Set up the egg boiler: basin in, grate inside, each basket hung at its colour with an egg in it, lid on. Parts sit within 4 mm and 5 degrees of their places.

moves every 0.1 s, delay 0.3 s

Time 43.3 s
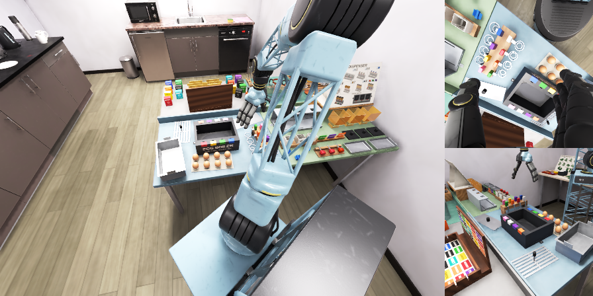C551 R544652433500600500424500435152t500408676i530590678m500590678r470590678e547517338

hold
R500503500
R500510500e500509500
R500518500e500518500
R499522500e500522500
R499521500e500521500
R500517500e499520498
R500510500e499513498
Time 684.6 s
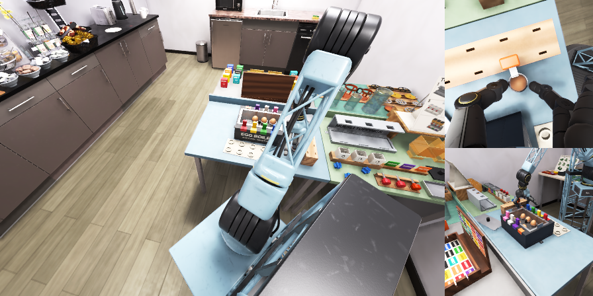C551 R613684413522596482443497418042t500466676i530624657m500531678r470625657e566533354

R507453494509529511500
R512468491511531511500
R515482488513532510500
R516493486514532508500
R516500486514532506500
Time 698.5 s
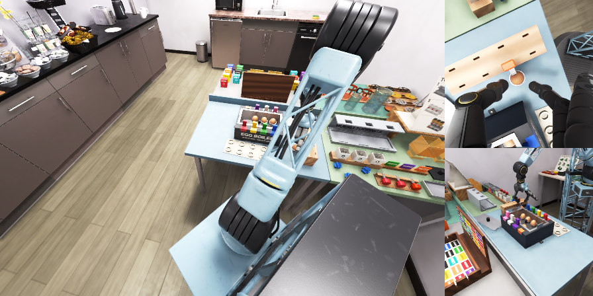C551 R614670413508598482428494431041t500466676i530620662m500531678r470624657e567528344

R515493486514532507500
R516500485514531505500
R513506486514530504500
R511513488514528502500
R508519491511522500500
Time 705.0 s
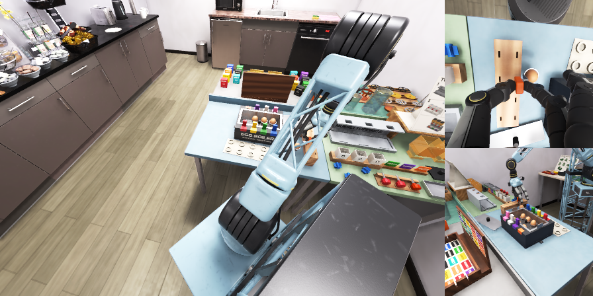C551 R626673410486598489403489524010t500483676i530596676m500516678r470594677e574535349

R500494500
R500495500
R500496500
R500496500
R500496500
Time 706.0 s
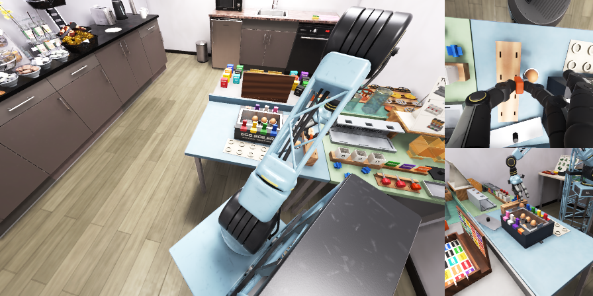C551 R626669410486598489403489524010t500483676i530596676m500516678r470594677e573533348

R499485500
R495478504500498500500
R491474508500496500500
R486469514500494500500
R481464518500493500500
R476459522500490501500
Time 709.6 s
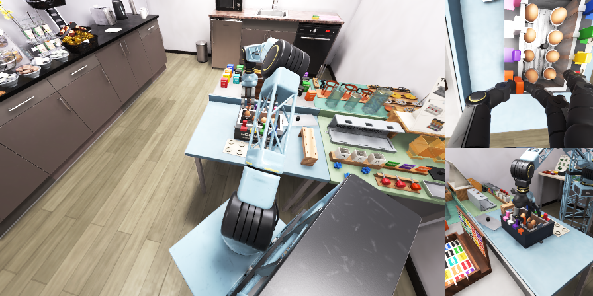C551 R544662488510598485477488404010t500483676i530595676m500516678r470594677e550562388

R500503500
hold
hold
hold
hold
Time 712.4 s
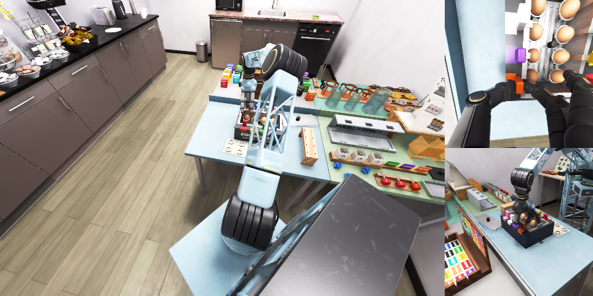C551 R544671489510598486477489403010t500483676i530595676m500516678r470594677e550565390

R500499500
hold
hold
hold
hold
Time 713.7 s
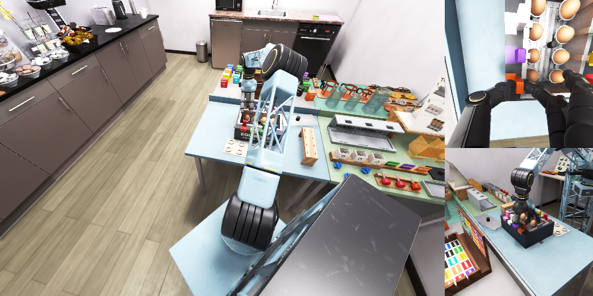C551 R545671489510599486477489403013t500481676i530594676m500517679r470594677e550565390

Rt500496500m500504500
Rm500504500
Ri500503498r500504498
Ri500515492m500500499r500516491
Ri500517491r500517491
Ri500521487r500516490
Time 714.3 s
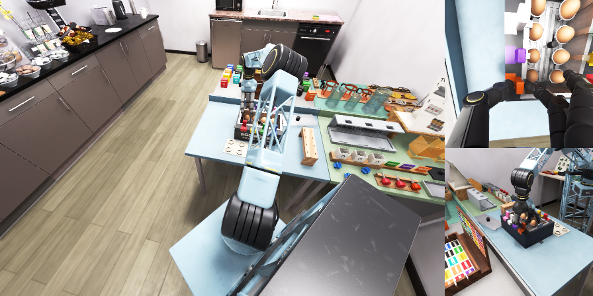C551 R545671489510598486477489403021t500478676i530596675m500522679r470595676e550565390

Ri500516489r500516489
Ri500511491r500513490
Ri500506495
R500494500i500503497r500504497
R500485500
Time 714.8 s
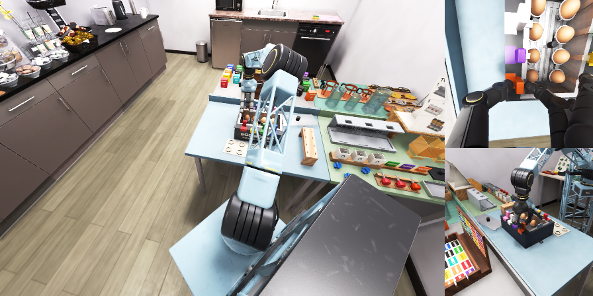C551 R545671489510598486477489403020t500477676i530621660m500521678r470621661e550565390

R502477497
R506474491501500499500
R513478482503500499500r500501499
R519486473504500499500
R520492472504499499500
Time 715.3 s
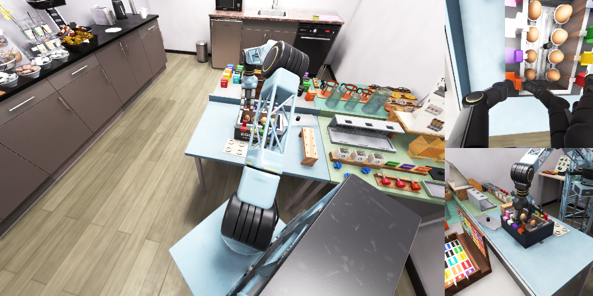C551 R546663487511599487477489403020t500477676i530624657m500521678r470624657e551560386

R516495478503499499500
R509497487502500500500
R504499495
hold
hold
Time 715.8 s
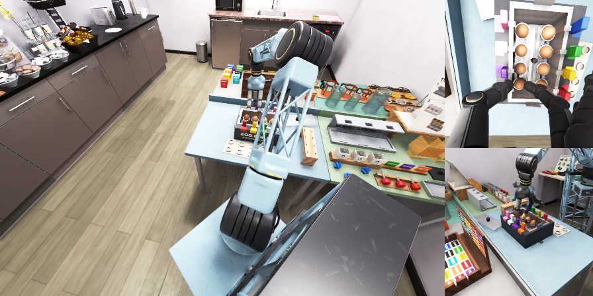C551 R554658475512599494477497403020t500477676i530624657m500521678r470625657e556546373

R491500500
R481501500
R470501500
R464501500
R461502500
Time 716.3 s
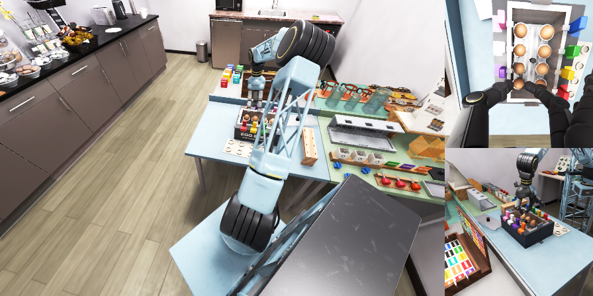C551 R549658475512599493477496403020t500477676i530624657m500521678r470625657e554545374

R462503500
R469502500
R478501500
R489500500
hold
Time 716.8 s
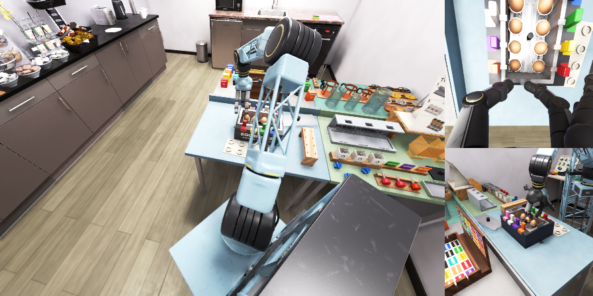C551 R532659475512599493477496403020t500477676i530624657m500521678r470625657e546545376

hold
R506496500500505500500t500498499m500502500
R512492501500512500500t500495499m500505500
R519492502500521501500t500492500m500508501
R524495503500528501500m500507500
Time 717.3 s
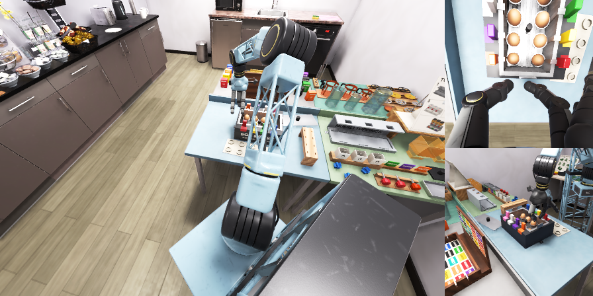C551 R531658475512599493472497404022t500476676i530624657m500521678r470625657e545545376

R529498503500532501500
R530499502501535501500m500502500
R530500503501536501500
R530500503501536501500e512506501
R530500503501536500500
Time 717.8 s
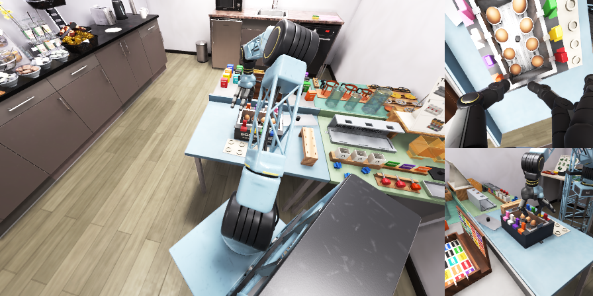C551 R543657477506599489429496429036t500470676i530624657m500529678r470625657e547546377

R531499502501535500500
R530500502501535500500
R530501502501536500500
R530500502501536500500
R529500502501535500500
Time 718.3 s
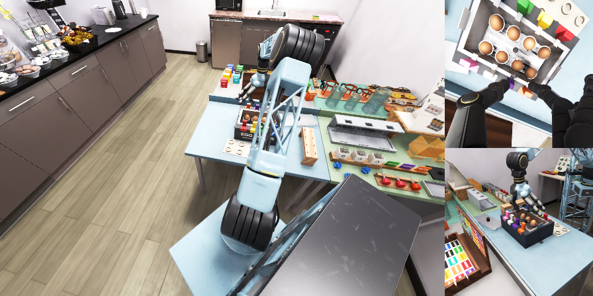C551 R560657479497599490400496496037t500469676i530624657m500529678r470625657e552549377

R530500503501535500500
R530500503501535499500
R530499502501536499500
R529499502501536499500
R529500502501535499500
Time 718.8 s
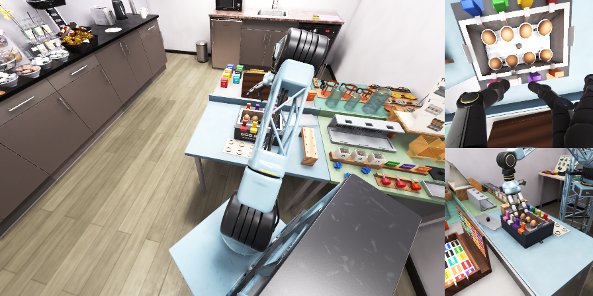C551 R576657480492600495420496560037t500469676i530624657m500529678r470625657e555550377

R529500502501535499500
R529500502501536499500
R529500502500536498500
R528500503500535498500
R528500503500535499500
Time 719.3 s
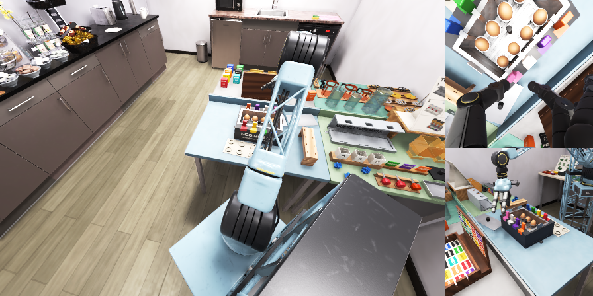C551 R593657482493600502476496597037t500469676i530624657m500529678r470625657e557552378

R529500502500536499500
R530500502500536498500
R529501503500535498500
R529502503499535499500
R530509503499536499500
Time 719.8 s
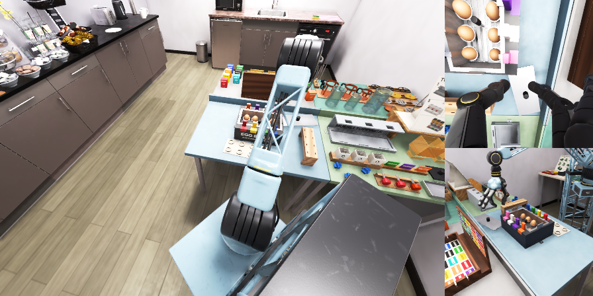C551 R607657483497600504536497593037t500469676i530624657m500529678r470625657e557556381

R532519503499536499500
R535531503499536499500
R538540504499535499500
R536545504499532499500
R532543503500528499500
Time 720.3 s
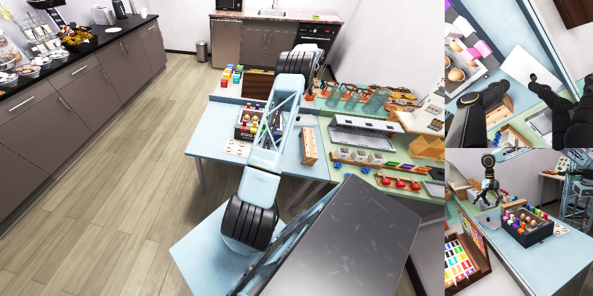C551 R626667485501600502590498544037t500469676i530624657m500529678r470625657e562570389

R524533502500522499500
R516522502500515499500
R509511501
hold
hold
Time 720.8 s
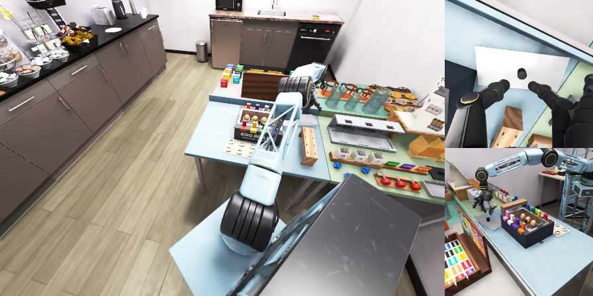C551 R639684486502600499600498505037t500469676i530624657m500529678r470625657e571593394

hold
R499500500500500500500
hold
hold
hold
R500509499500501500500
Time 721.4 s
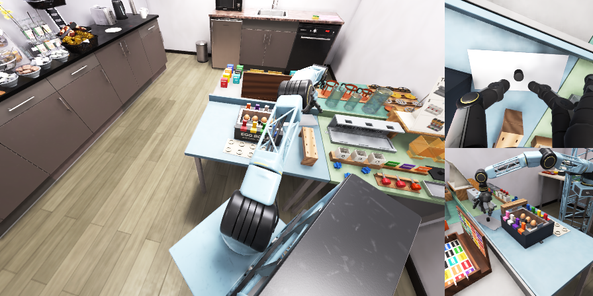C551 R640685487503600500600497504037t500469676i530624657m500529678r470625657e572594394

R500519499
R500524500
R500521501
R500519500
R500517500
R500509500
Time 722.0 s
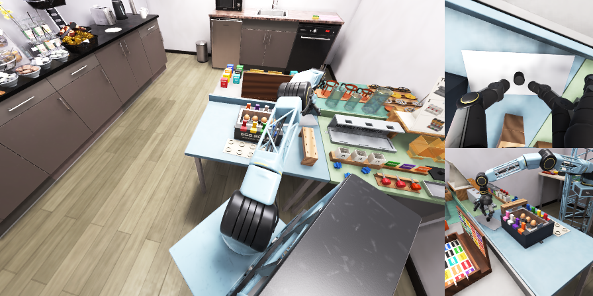C551 R640693486503600500600497503037t500469676i530624657m500529678r470625657e572598395

hold
hold
hold
hold
Rt500504500m500496500
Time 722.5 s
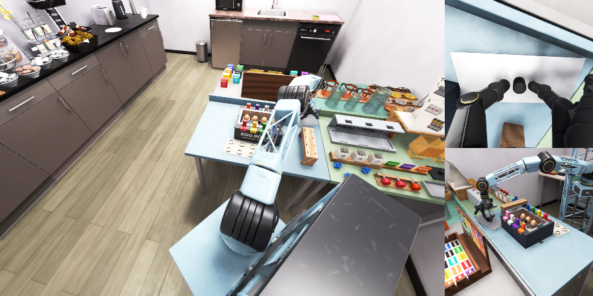C551 R640698486503600500600497503037t500469676i530624657m500529678r470625657e573600396

Rt500505500m500495500
Rt500505500m500495500
Rt500505500m500495500
Rt500505500m500495500
Rt500505500m500495500
Rt500502499m500496498
Rt500507497i500495504m500488495r500495504
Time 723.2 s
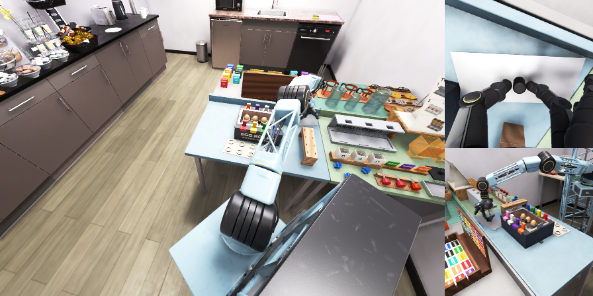C551 R640698486503600500600497503024t500476676i530624657m500523679r470625657e572600396

Rt500512495i500493506m500480492r500493506
Rt500514494i500492506m500478491r500493506
R500495500t500514495i500492506r500492506
R500487500i500492506r500492506
R500480500i500492505r500492506
R500477499i500492505r500492505
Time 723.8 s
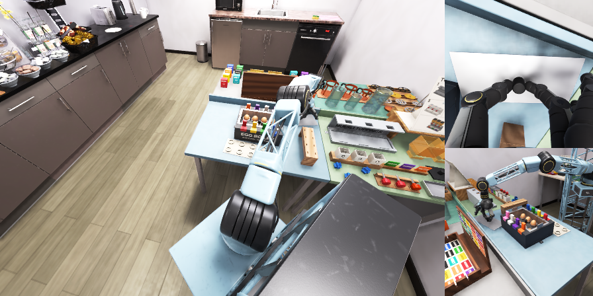C551 R640698486503600500600497503021t500477675i530616663m500522678r470617663e572600396

R500483500i500492505r500492505
R500492500i500492505r500492505
Ri500492504r500492505
Ri500492504r500492504
Ri500493504r500495502
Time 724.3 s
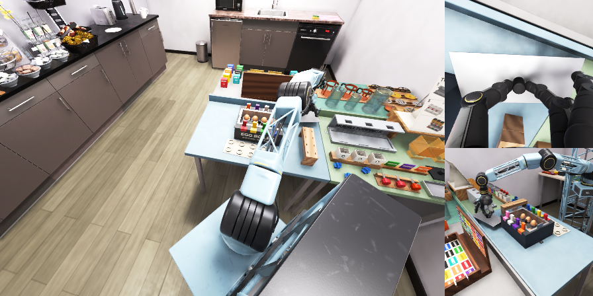C551 R640689487503600500600497503021t500477675i530605671m500522678r470605671e572596395

hold
Rr500497501
hold
Re503497497
hold
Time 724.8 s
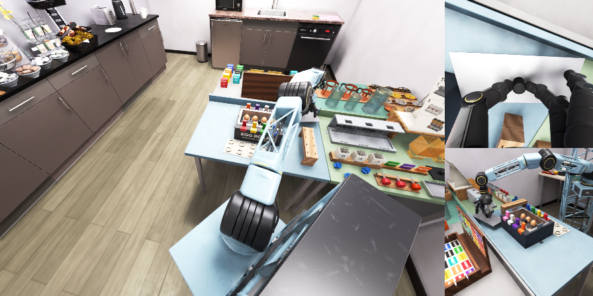C551 R640690486503600500600497503021t500477675i530596676m500522678r470598675e572596395

R500499499e507496495
R500496499e507495494
R501486499
R499474500
R499459500
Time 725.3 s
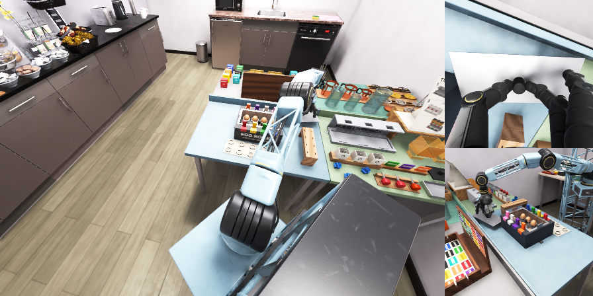C551 R640689486503600500600497503021t500477675i530595676m500522678r470595676e575595393

R499447500
R496439498500501500500
R488441496500502500500
R476455492500502500500
R467469489499503500500
